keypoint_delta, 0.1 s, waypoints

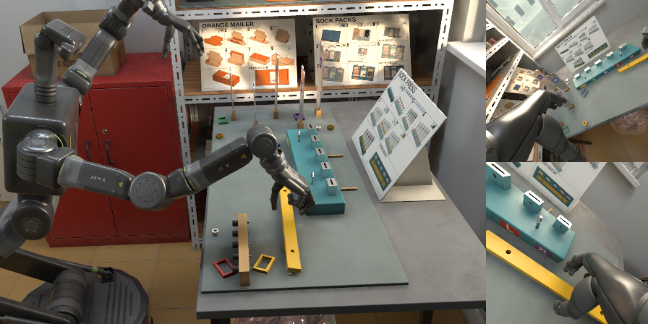R 95 749 1092, -17 98 0, 98 17 -1, 58, tips 15 10 124, 24 83 126, 7 84 125, -10 40 66, -22 39 59. L -213 447 1544, 0 100 0, -99 0 -16, 96, tips 15 12 123, 21 -106 124, 4 -106 125, -13 -107 122, -28 -104 102. Base. Camera 807, -2 48 87, 100 4 0

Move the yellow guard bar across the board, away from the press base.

R500503500505502499496500499t500502500i500498500m500498500r500500500l500500500 L500500500
